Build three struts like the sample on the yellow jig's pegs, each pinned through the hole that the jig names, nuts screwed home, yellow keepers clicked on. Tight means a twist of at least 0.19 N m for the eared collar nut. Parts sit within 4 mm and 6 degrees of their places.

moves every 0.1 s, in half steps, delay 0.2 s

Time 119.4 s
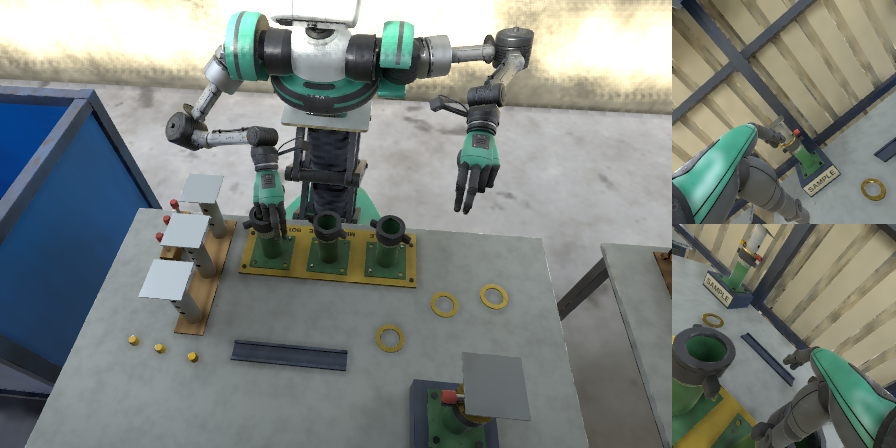C555 R464721406504597475517474405096t514486622i524606624m507606625r490540566l478539560e389711483 L566672390489588453521548585095t515508624i523398626m506398625r490460566l478461559e617659506

R491500437500482498500t501503501
R470500444498482498500
R457500454498482500500t500503501
R443502472500482500500t499503501
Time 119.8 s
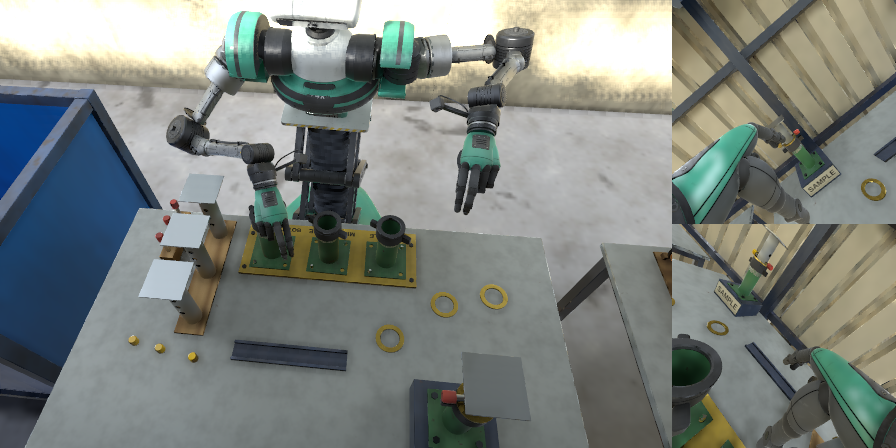C555 R464721393508597476529474408096t516487623i524606624m507606625r490540566l478539560e390708479 L566673390489588453521548585095t515508624i523398626m506398625r490460566l478461559e617659506

R438500489500482500500
R435502511500482500500t498501500
R440502531500482500500t497499499
R452502549500482498500
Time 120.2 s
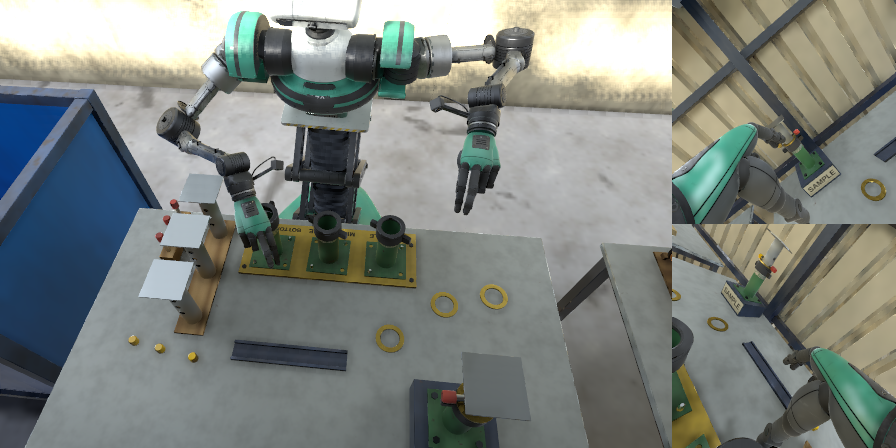C555 R452721390510597477540475412096t517491624i524606624m507606625r490540566l478539560e382703484 L566673390489588453521548585095t515508624i523398626m506398625r490460566l478461559e617659506

R467502563500482500500t497497499
R486502573500482500500t498496499
R503500574502480500500
R524500571502480500500t501497499
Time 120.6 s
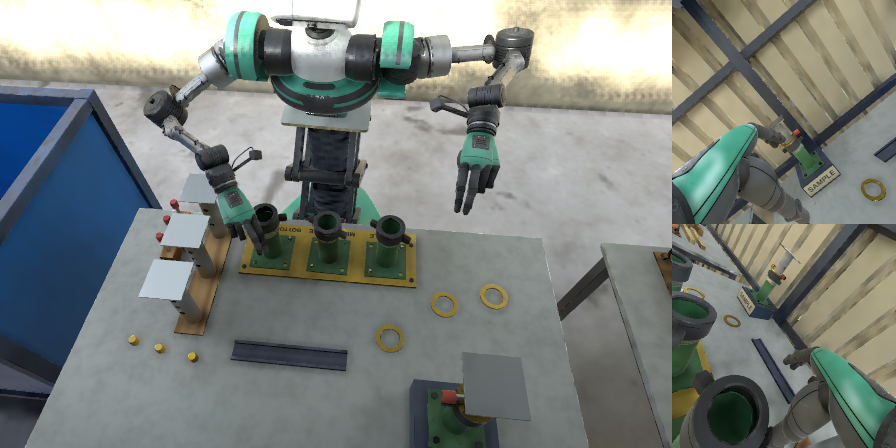C555 R445722402513596477551474418096t513490623i524606624m507606625r490540566l478539560e373697496 L566673390488588453521548585095t515508624i523398626m506398625r490460566l478461559e617659506

R542500565502482500500t502497499
R558502554502482500500
R568502539500482500500t503499500e513516480
R575502518500482500500
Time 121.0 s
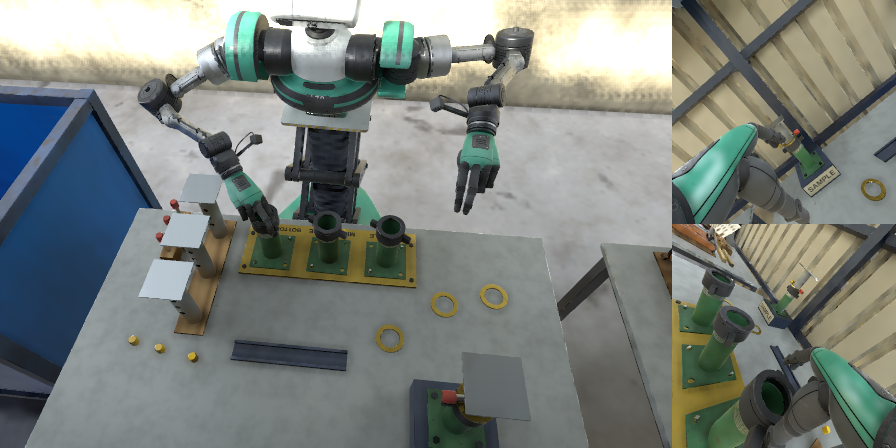C555 R453722415516597480561474425096t513486622i524606624m507606625r490540566l478539560e370695501 L566673390489588453521548585095t515508624i523398626m506398625r490460566l478461559e617659506

R577500499500482500500t503501500
R570500480500482500500t503501500
R561500463500482498500t502502501
R545500449500482498500t502503501
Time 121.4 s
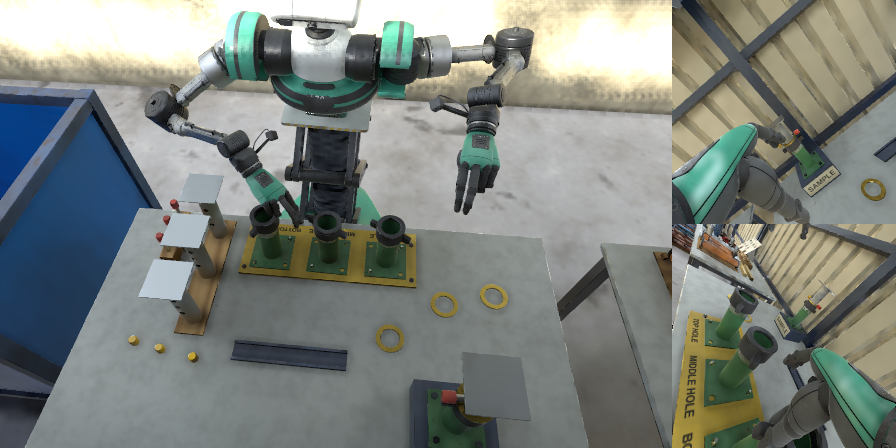C555 R467722416518597482570474434096t515485622i524606624m507606625r490540566l478539560e377701491 L566673390489588453521548585095t515508624i523398626m506398625r490460566l478461559e617659506

R528500441500482500500
R507500436500482500500t500503501
R489500437500482500500t501502501
R468500446500484500500
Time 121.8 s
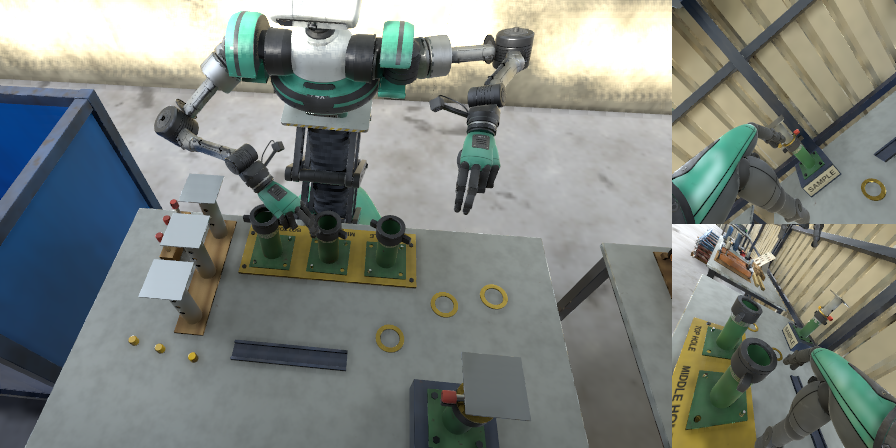C555 R474723405520597485578475443096t518487622i524606624m507606625r490540566l478539560e385703480 L566673390489588453521548585095t515508624i523398626m506398625r490460566l478461559e617659506

R452500458498484500500
R440502476498482498500t496501500
R434500493500482500500t494500500
R433502514500482500500t494499499
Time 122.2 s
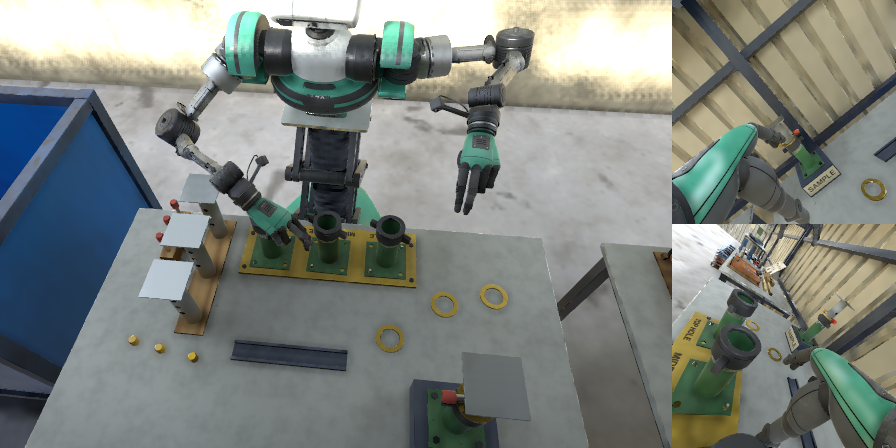C555 R466723396523597487585474453096t520490624i524606624m507606625r490540566l478539560e385701477 L566673390489588453521548585095t515508624i523398626m506398625r490460566l478461559e617659506

R438500531500482500500t496498499
R447502552500482500500t497497498
R461500564500482500500t499496499
R480502576502480500500
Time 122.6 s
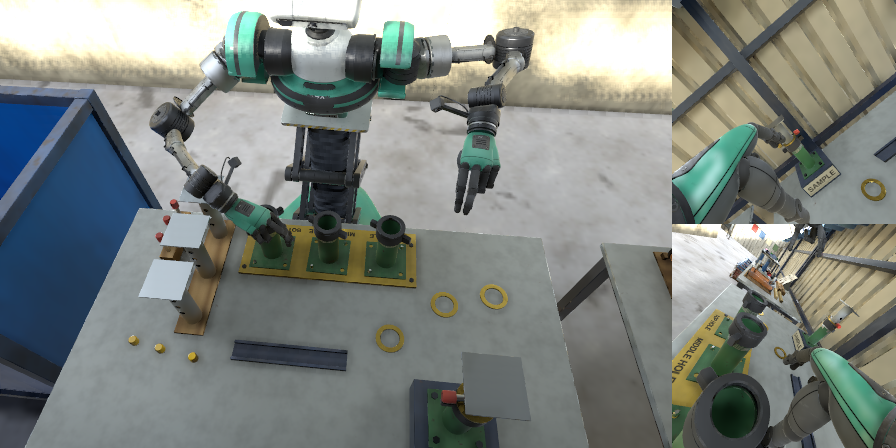C555 R454723402524596490590474464096t513491623i524606624m507606625r490540566l478539560e380699484 L566673390489588454521548585095t515508624i523398626m506398625r490460566l478461559e617659506

R499502579502480502500t501497499
R519502576502482502500t503498499
R536502570502482500500
R553500557502482500500t504500500e502502500
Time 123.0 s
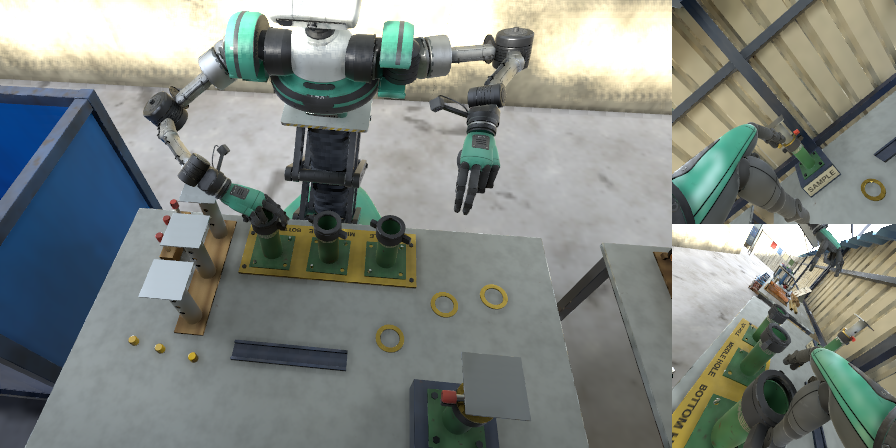C555 R453723417525597493594474477096t512486622i524606624m507606625r490540566l478539560e374698493 L566673390489588453521548585095t515508624i523398626m506398625r490460566l478461559e617659506

R562500542502482500500t504501501e512508482
R570500520500482500500t503502501
R571502504500482500500
R566500482500482500500t502503501
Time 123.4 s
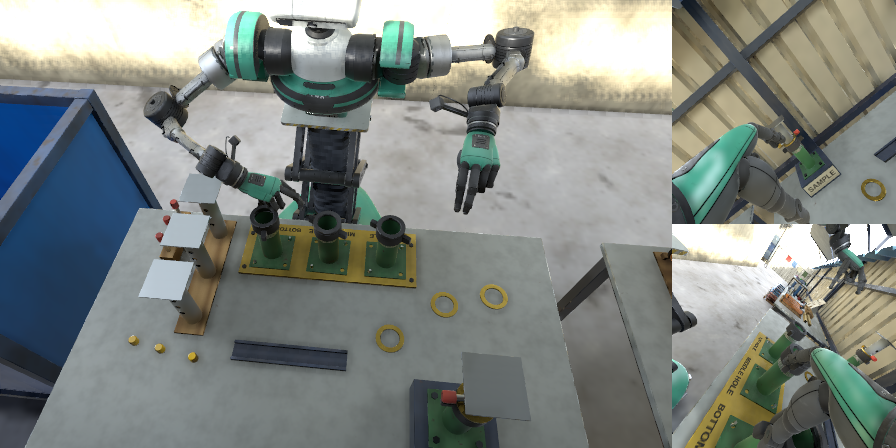C555 R464724426525597497596475488096t515485622i524606624m507606625r490540566l478539560e376699490 L566673390489588453521548585095t515508624i523398626m506398625r490460566l478461559e617659506

R556500466500482498500
R542500452500482498500t500504501
R524502444500482500500
R503500439500482500500t498503501
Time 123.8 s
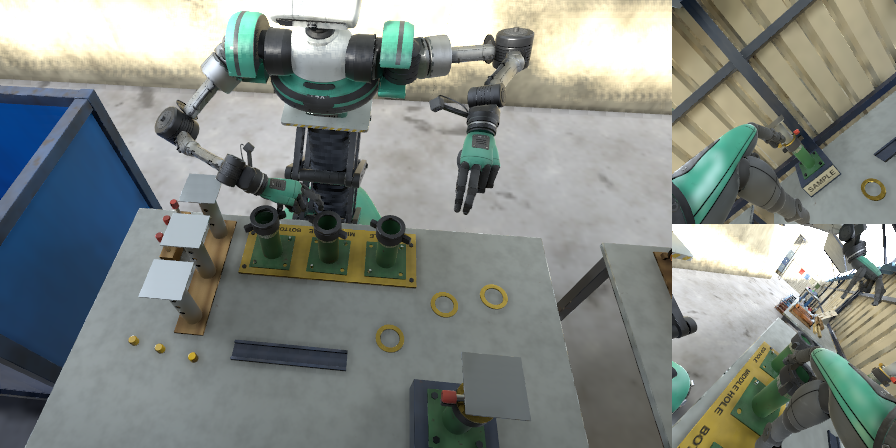C555 R476724421526597500597474501096t518487622i524606624m507606625r490540566l478539560e387703478 L566673390489588453521548585095t515508624i523398626m506398625r490460566l478461559e617659506

R485500439500482500500t497501500
R464500447498482500500t496498499
R449502457498482500500t496495497
R436502475498482500500t497494497
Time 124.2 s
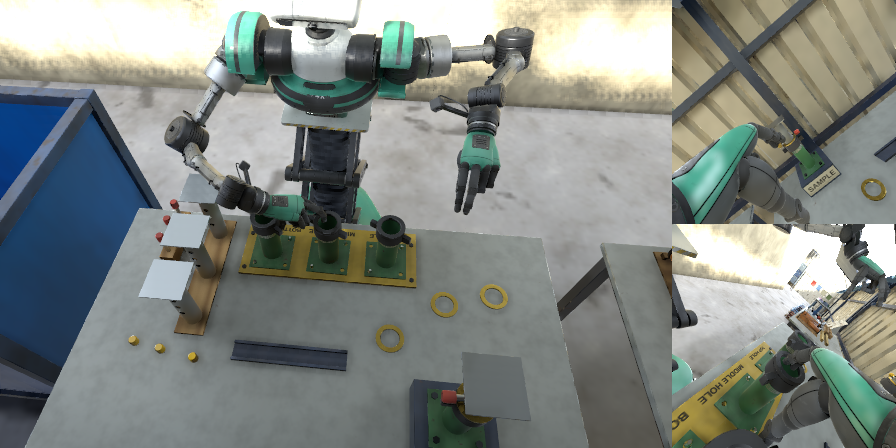C555 R474724409526597504596474513096t517490623i524606624m507606625r490540566l478539560e395702469 L566673390489588453521548585095t515508624i523398626m506398625r490460566l478461559e617659506

R430500494500482500500
R427500512500484502500t499496498
R430500532500482502500
R441502551500482502500e460494532
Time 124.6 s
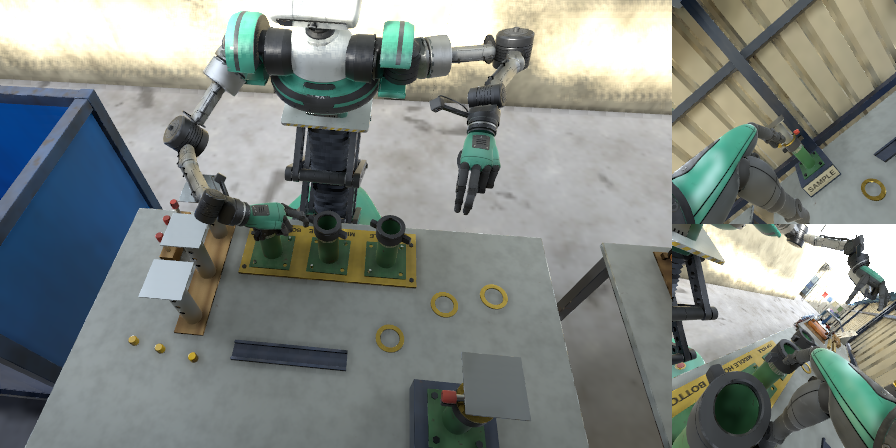C555 R460724407526596506593474525096t513486621i524606624m507606625r490540566l478539560e393699468 L566673390489588453521548585095t515508624i523398626m506398625r490460566l478461559e617659506

R454502561500482502500e459496536
R473502562502482502500t501499500e468498533
R486500555502482500500t502499500
R494500543502482500500
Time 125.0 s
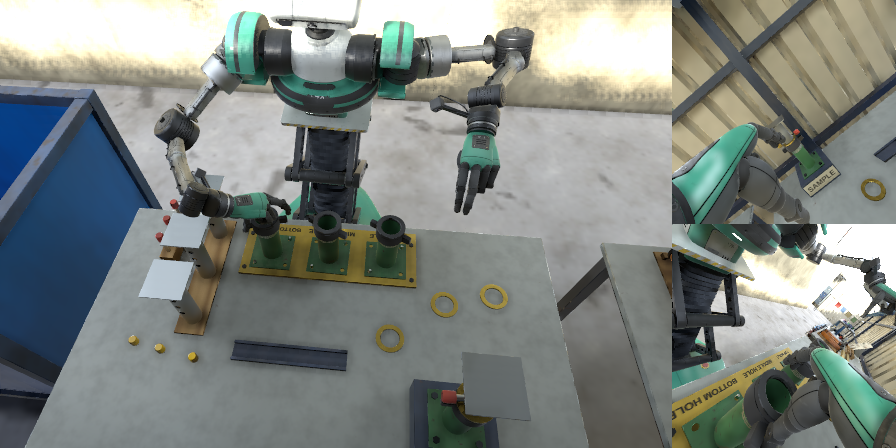C555 R451725418524597509590475537096t513484620i524606624m507606625r490540566l478539560e386699475 L566673390489588454521548585095t515508624i523398626m506398625r490460566l478461559e617659506

R496500531502482500500t503499500
R498500516
R501500506
hold
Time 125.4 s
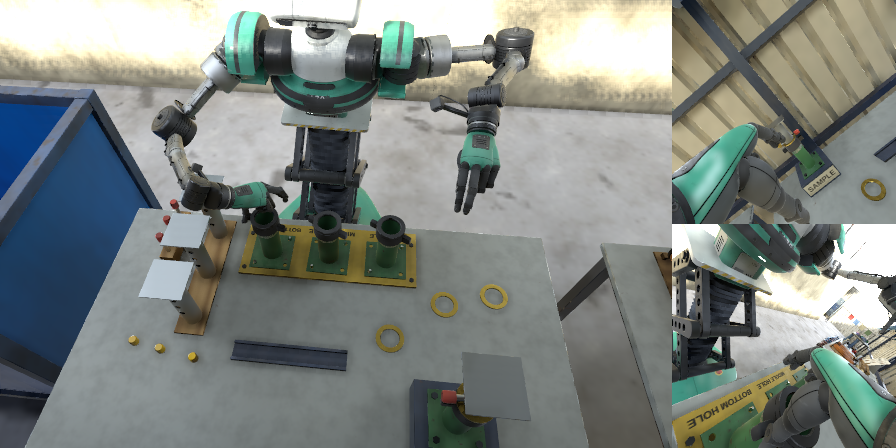C555 R450725425523597512585474546096t514483620i524606624m507606625r490540566l478539560e384699477 L566673390489588453521548585095t515508624i523398626m506398625r490460566l478461559e617659506

R500500500500500500500
R500500500
R501500496498498502500t501506503i500495501m500495500
R503500490495498507500t500507504
R504500483492498513500m500495500
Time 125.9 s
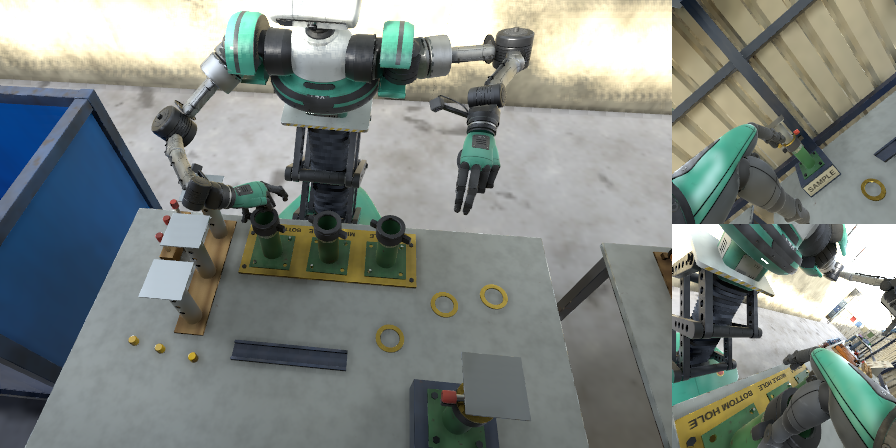C555 R450725425522597512585474547096t515482620i524606624m507606625r490540566l478539560e385699477 L566673390489588453521548585095t515508624i523398626m506398625r490460566l478461559e617659506

R505500477490496518500t500513504i500494501m500496500r500500499l501500499
R504500473489494520500t500522504i499490502m500492501r500500497l501500497
R506502471489494520500t500501500i500501500m500499500r500499500l501500500
R506502473488496518500t498496499m500502500r500500501l500500501
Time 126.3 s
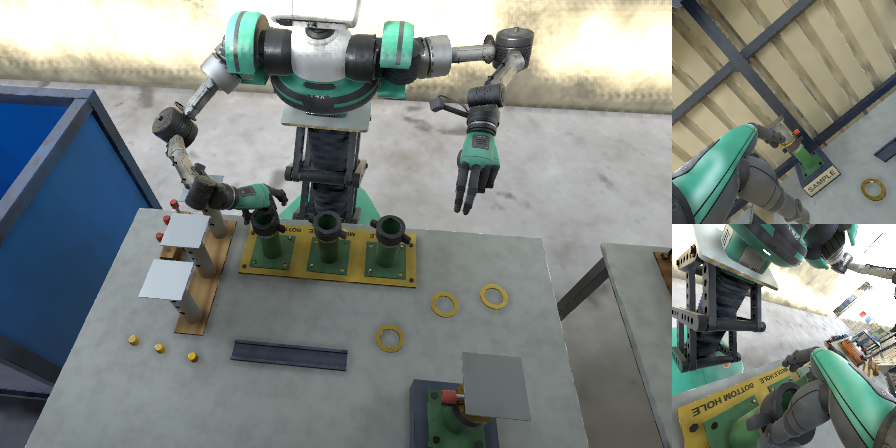C555 R450725421513599508585485550090t515494625i524598626m506600625r490540566l479539559e387697472 L566673390489588453521548585095t515508624i523398626m506398625r490460566l478461559e617659506

R507500477490496516500t497491498
R502500486493496511500t499496499
R501498494t500500499
R500500498498500500500t500501500
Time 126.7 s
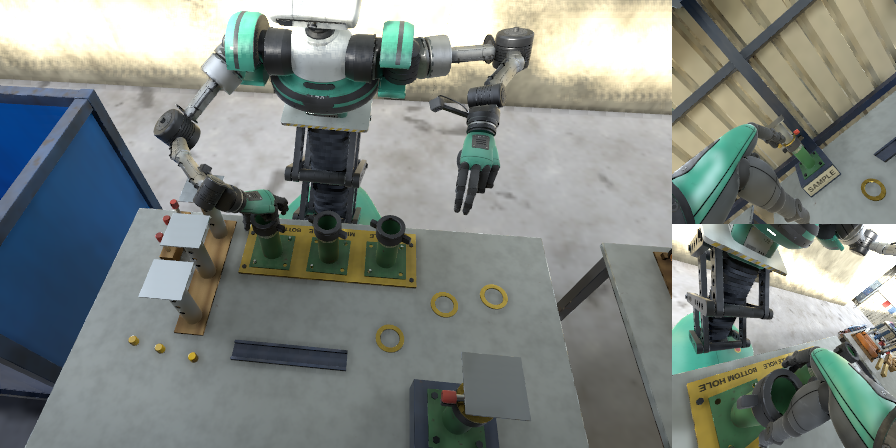C555 R451726415501600501585499553093t515492624i524600625m506600625r490540566l479539559e391695468 L566673390489588453521548585095t515508624i523398626m506398625r490460566l478461559e617659506

hold
Rt500505500i500495500m500495500
Rt500506500
Ri500495500m500495500
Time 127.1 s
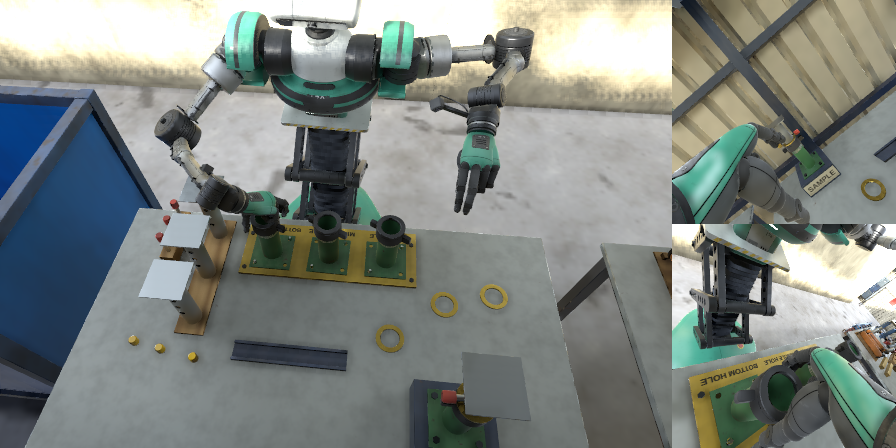C555 R451726415500600500585500553092t515493624i524600625m506600625r490540566l479539560e391695467 L566673390489588453521548585095t515508624i523398626m506398625r490460566l478461559e617659506

Rt500505500i500495500m500495500
Rt500505500i500495500m500495500
Rt500506500i500495500m500495500
Rt500505500i500499500m500495500
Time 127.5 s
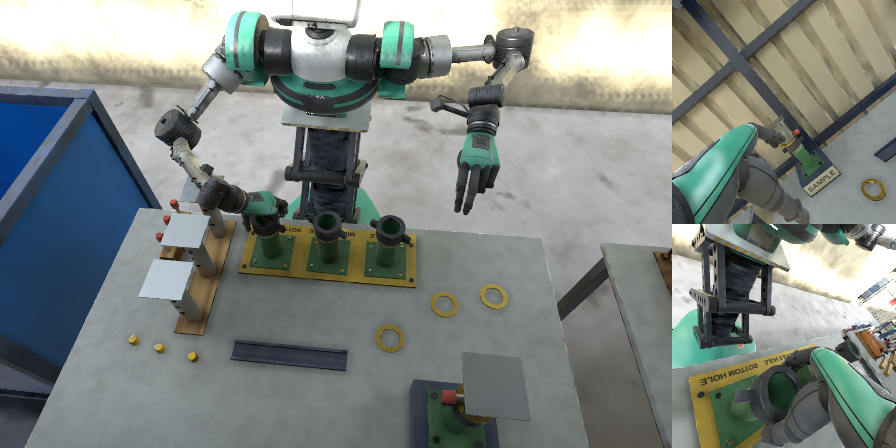C555 R451726415500600500585500553078t515500624i524593625m506594625r490540566l479539560e391695467 L566673390489588453521548585095t515508624i523398626m506398625r490460566l478461559e617659506

Rt500505500i500501500m500495500
Rt500507501i500496501m500497500
Rt501523499i499487500m500490499r500500497l500500498
Rt502538494i499480499m500482497l501500497
Rt503541492i499478499m499479496r500500497
R500500502500520500500t503541491m499479496r500500497l501501497
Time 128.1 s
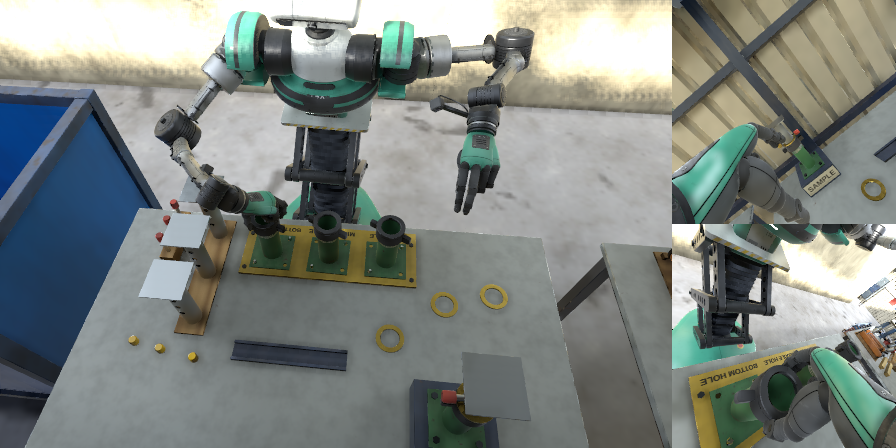C555 R451726415500600500585500553068t515506625i524590625m506589625r490540564l479539558e391695468 L566673390489588453521548585095t515508624i523398626m506398625r490460566l478461559e617659506

R500500502500556500500t503541491i498478498r500500497
R500500502500586500500l500500498
R500500502500596498500r500500497l500500498e443502567
R500500502500598498500
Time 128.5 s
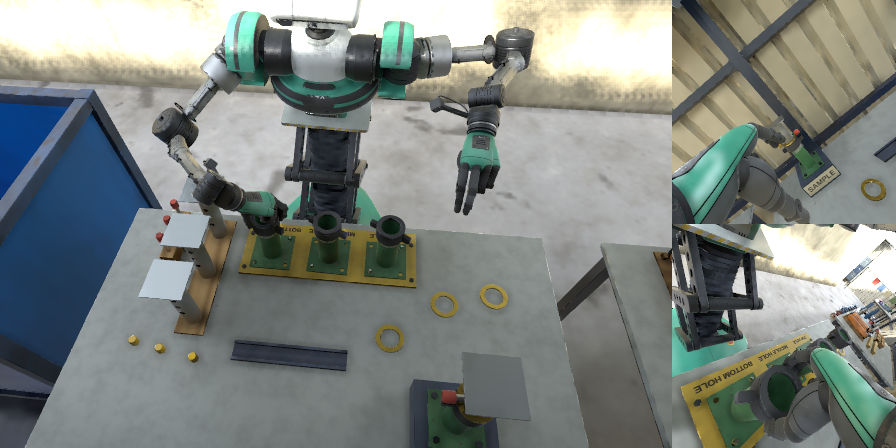C555 R450726415499600500597501523067t514507625i524590625m506589625r490540561l479540555e385696474 L566673390489588454521548585095t515508624i523398626m506398625r490460566l478461559e617659506

R502500502500598498500i498478499r500501497l500501498
R502498502498590498500
R504498499498578498500
R502498500500568500500t509542492i497479499r500501498l500501498
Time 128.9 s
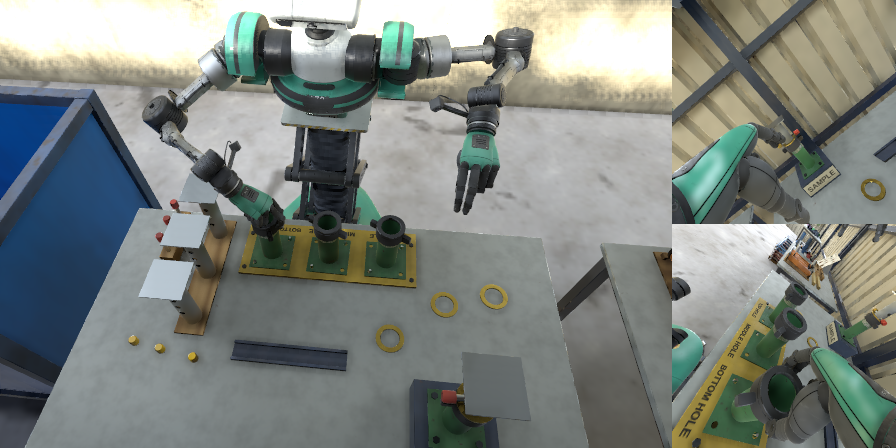C555 R450726415500600500591500459067t511507624i525589625m506588625r490541558l478540553e376695486 L565672390489588453521548585095t515508624i523398626m506398625r490460566l478461559e617659506

R502498498500564500500
R502498498500552500500t514542492
Rt518542492r499502499
R502498500500512500500t523542492
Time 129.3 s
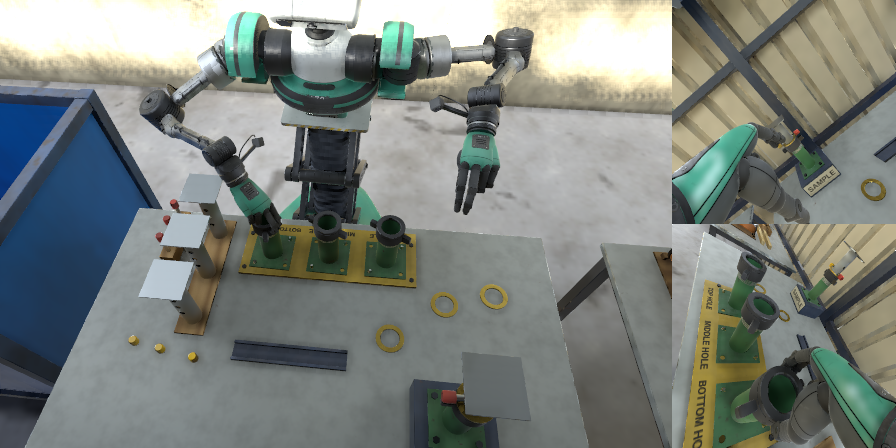C555 R450726415500600500567500425065t502508623i526587626m507587625r490542556l478541551e374695490 L566673390489588454521548585095t515508624i523398626m506398625r490460566l478461559e617659506

Rt524542492
Rt526542491i494480498
Rt517533496i496485499m500487498
Rt507511501i498495500m500496500
Rt499500500i500501500m500501500
Rt500499500i500501500m500501500
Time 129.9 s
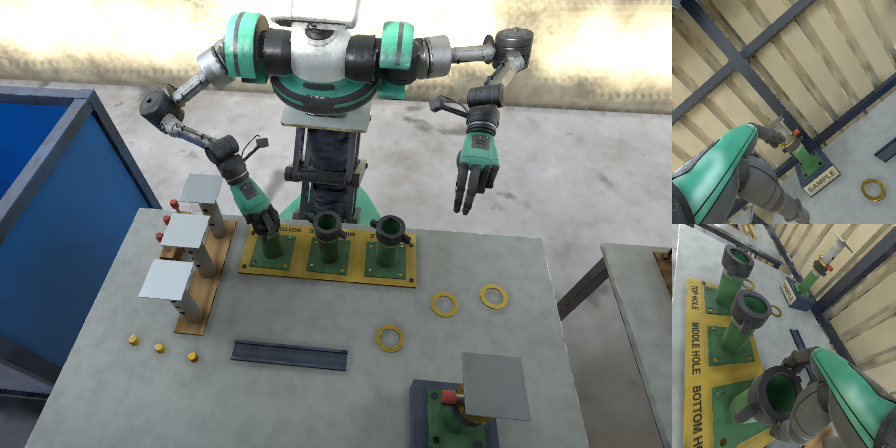C555 R450726415501600500564499423065t503507623i527588626m506587625r490543556l478541551e374695490 L565673390489588454521548585095t515508624i523398626m506398625r490460566l478461559e617659506

Rt501499500i500502500m500502500
Rt501499500i500503500m500502500
Rt504495500i500506500m500506500r500499501l500499501
Rt510489501i499511500m500511500r500499502
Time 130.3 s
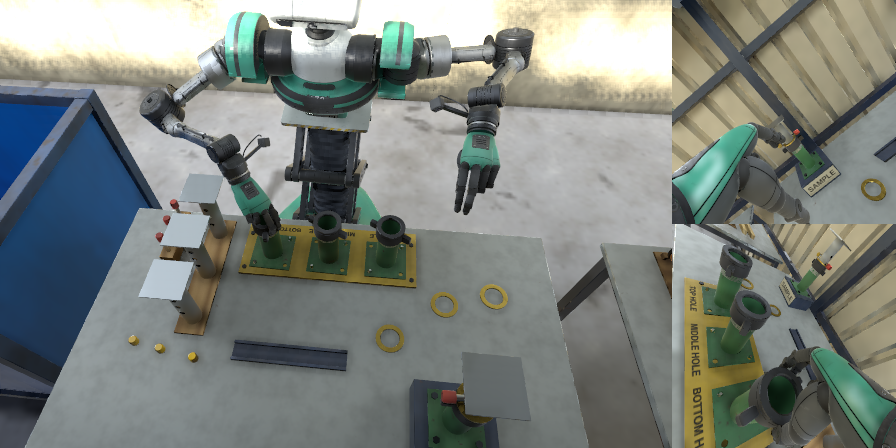C555 R451726415501600500563499422070t501504623i527590626m506589625r490543556l478541551e374695490 L566673390489588453521548585095t515508624i523398626m506398625r490460566l478461559e617659506

Rt513485500i498511500m501514500r500498506l500499504
Rt509491501i497506500m501509500r500499504
Rt505498501i498502500m501503500r500498507l501499506
Ri499499500m500499500r500499505l501500503
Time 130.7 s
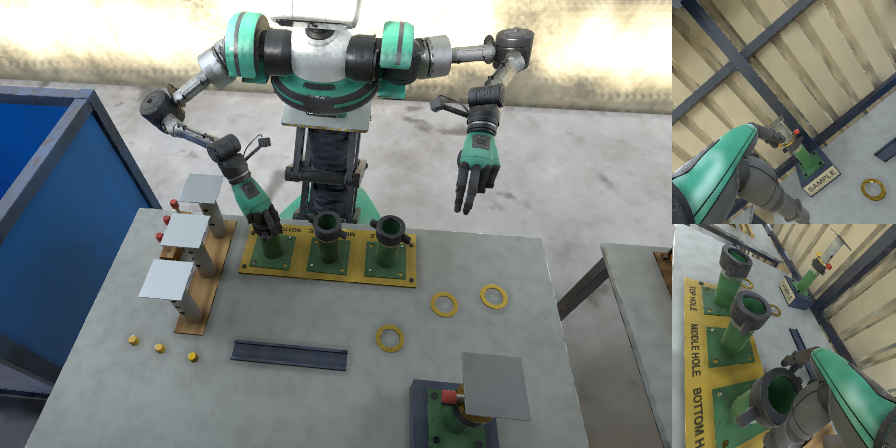C555 R451726415500600500563500422096t513490623i525602625m506602625r490541560l478540554e374695490 L566673390489588453521548585095t515508624i523398626m506398625r490460566l478461559e617659506

Rl500500503
Rr500500502l500500502
hold
hold
Lm500501500
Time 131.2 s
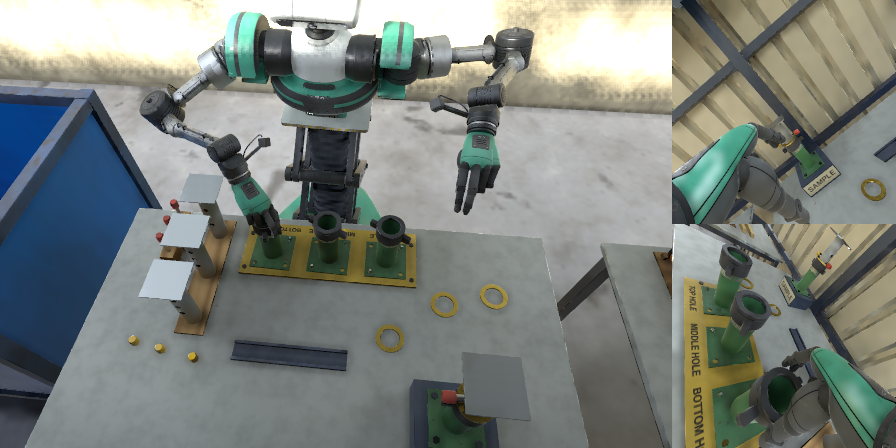C555 R451726415500600500563500422094t515492624i524601625m506602625r490540566l478540559e374695490 L566673390489588453521548585095t515508624i523398626m506398625r490460566l478461559e617659506

Lt500501500i498499500m499515499
Rl501499501 Lt500502499i495498499m499539486
Lt500503499i493497498m500552463
Lt500503499i494497498m501541452
hold
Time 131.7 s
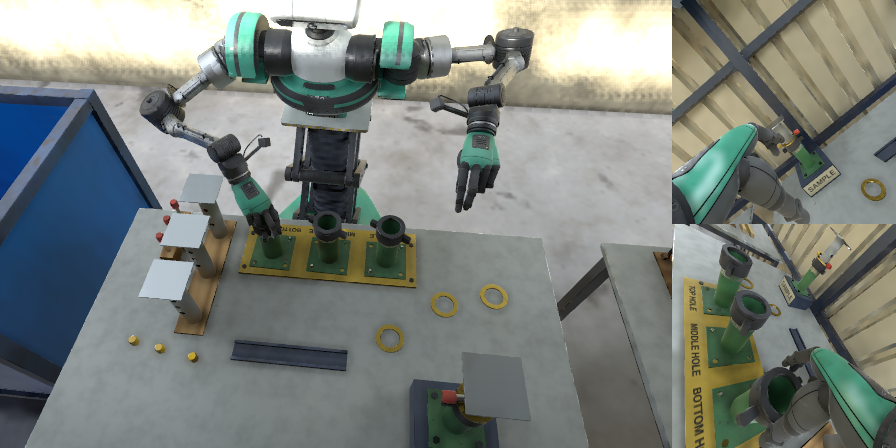C555 R451726415500600500563500422094t515492624i524601625m506602625r490540566l479539560e374695490 L566673390489588453521548585078t515510624i519398625m505437611r490460566l478461559e617659506

hold
Lm500501495
hold
hold
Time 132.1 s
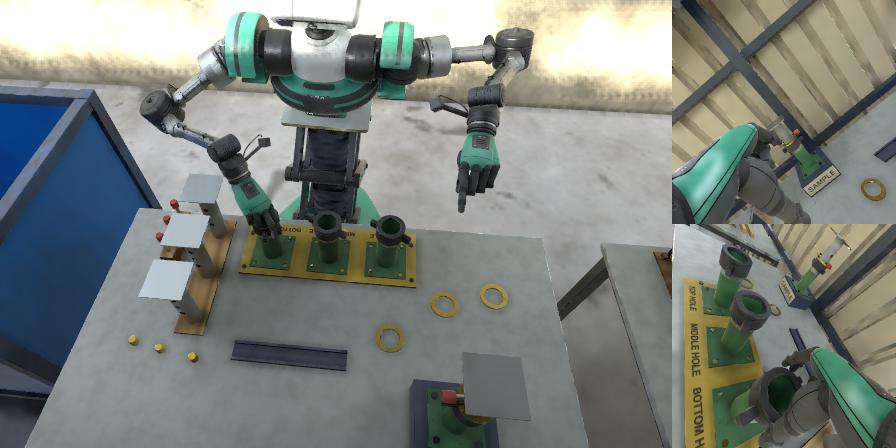C555 R451726415500600500563500422094t515492624i524601625m506602625r490540566l479539560e374695490 L566673390489588453521548585070t515512623i515399625m506456575r490460566l478461559e617659506

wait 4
R498480500500498500500 L501516496504500499500t500493501i500502500
R496460499498498500500 L503534492510502497500t500490502i500504501
R481436497494506499500 L506562485518502495500t500478504i500516503m500500497r500500498l501500499
R461426495489514495500 L509584480523502495500t500497500i500499499m500501500r499500500l501500501
R437420495485522494500 L511600476525502494500t500487501i500506501m500500499r500500499l501500499
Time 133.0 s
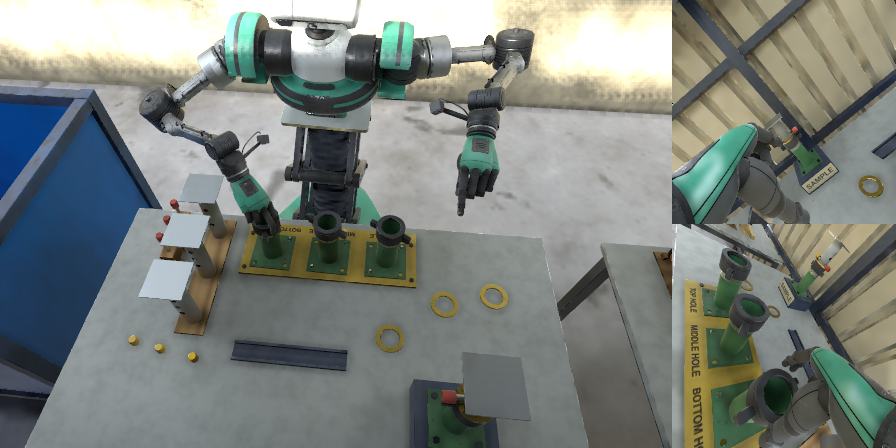C555 R450721415500600499563499422094t515492624i524601625m506602625r490540566l479539560e373693489 L566677389489590457522544587059t515505624i515405627m506456574r490460566l478461559e617659503

R419422497483526494500 L509604477525502492500t500509498i499487497m500500502r500500501l500500501
R409424499483528492500 L509606477525504492500t500499500i500496499m500499500
R405428499483528492500 L511606476525504492500t500510499i500490498m500500501
R403432500483530494500 L510608474525502492500i500494498
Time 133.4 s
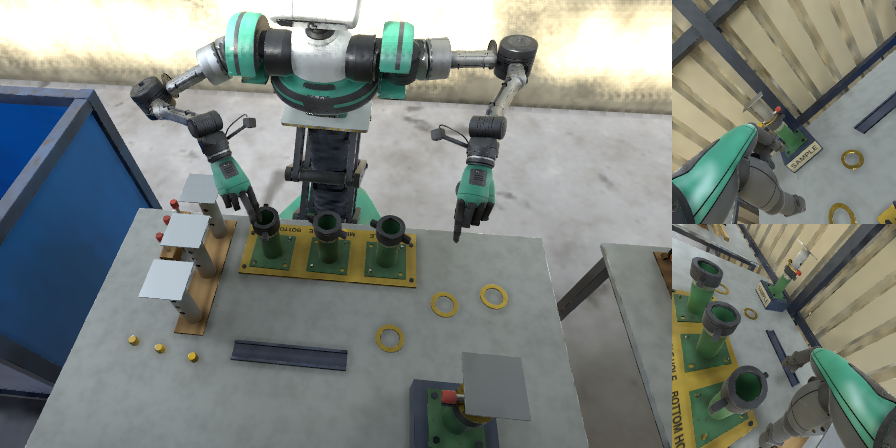C555 R437705414503599488550488414094t515492624i524601625m506602625r490540566l479539560e366683501 L568698385493596474525527593050t515498625i515409628m506457574r490460565l479461559e617661494

R401434502481530495500 L510606474525502492500t500505499
R399436502481528495500 L511606476523502493500
R398440504481528495500e508384598 L511606478519502493500
R398440504481528493500 L511608478
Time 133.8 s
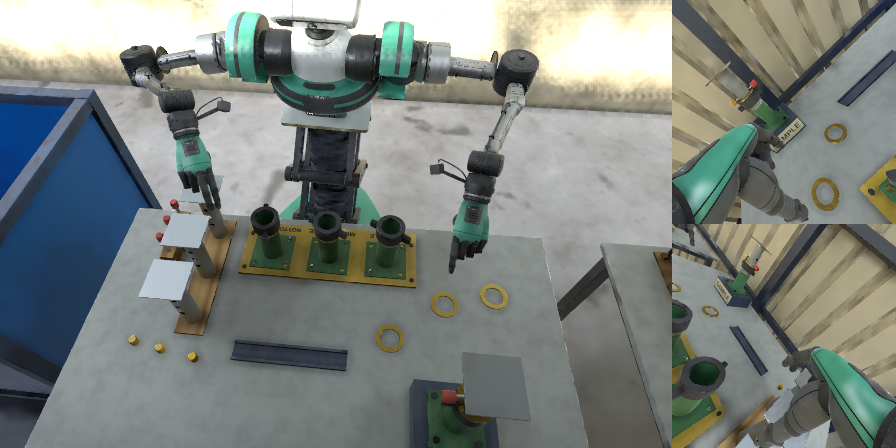C555 R417691413504597474531474408094t515492624i524601625m506602625r490540566l479539560e361664520 L570719380497600492528508596060t515504625i515402626m506457574r490460566l479461560e615666482

R396442507481528493500 L511608478504500497500
R398446508483528492500 L511604480
R404450510483528494500 L509596480
R424462509485522496500 L508574485e486518476
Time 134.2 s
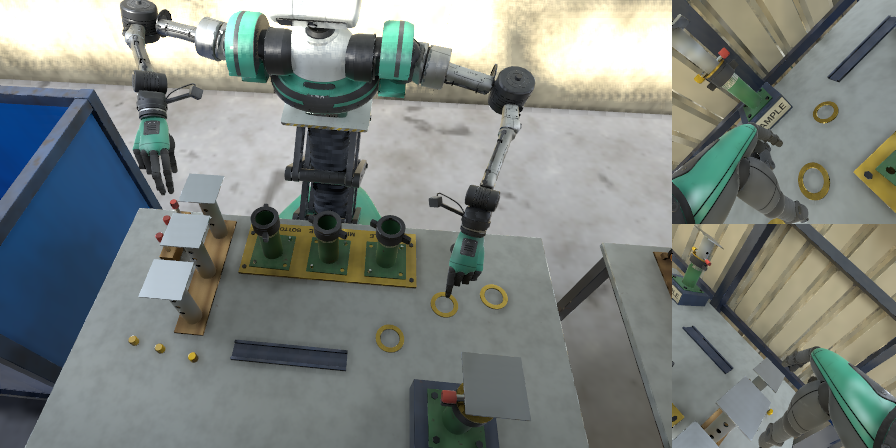C555 R396679414502592461511461409094t515492624i524601625m506602625r490540566l479539560e366646537 L573742376500600500529500596061t515505624i515402625m506457574r490460566l479461560e612673474

R448476505490516497500 L507550491
R472488504 L503522493
R490496501498504500500
hold
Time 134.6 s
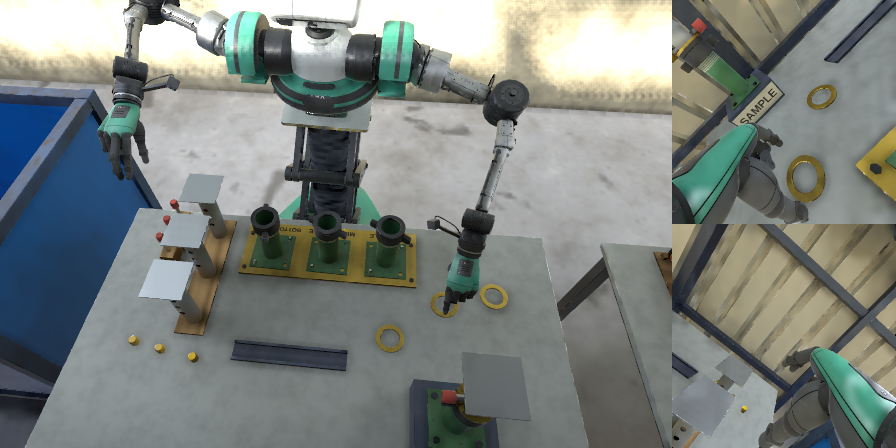C555 R382672415498588452497452412094t515492624i524601625m506602625r490540566l479539560e370642543 L574755374500600500529501596061t515505624i515402625m506457574r490460566l479461560e609676470

hold
hold
hold
hold
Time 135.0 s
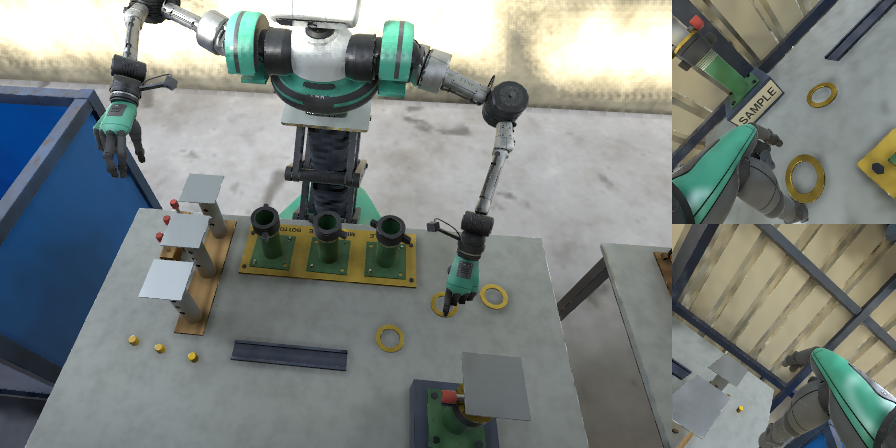C555 R382672415498588452497452412094t515492624i524601625m506602625r490540566l479539560e370642543 L574756373500600499529501596061t515505624i515402625m506457574r490460566l479461560e609676470

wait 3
L500512500
L500526500
L498538500
L500542498
L500538500
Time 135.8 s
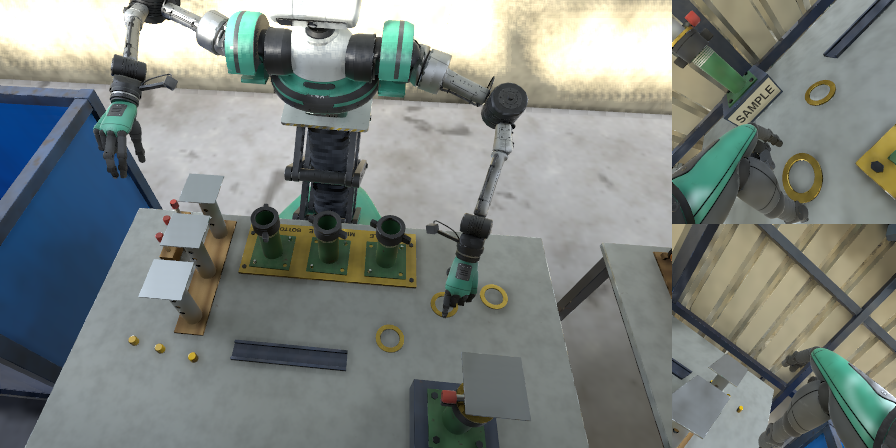C555 R382672415498588452497452412094t515492624i524601625m506602625r490540566l479539560e370642543 L574760373500600499529501596061t515505624i515402625m506457574r490460566l479461560e608678469

L500532500
L500524500
L498520500
L500512502
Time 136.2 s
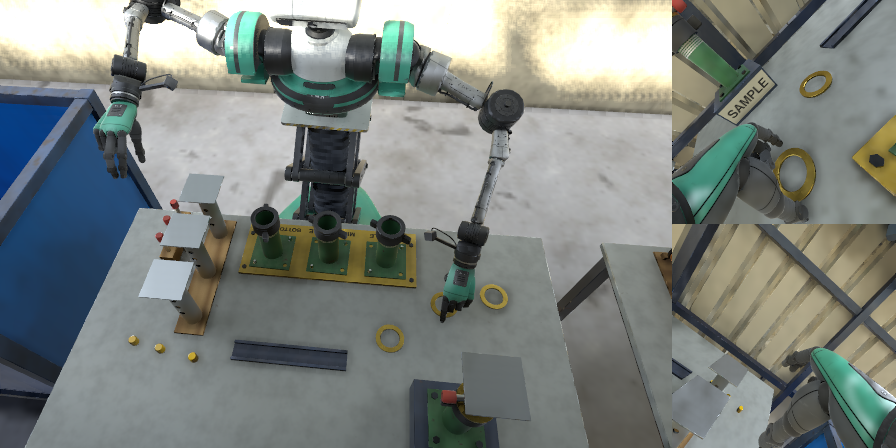C555 R382672415498588452497452412094t515492624i524601625m506602625r490540566l479539560e370642543 L574767373500600499529501596061t515505624i515402625m506457574r490460566l479461560e607681467

hold
R502500500
L502508502
hold
Lt501494500i500505500
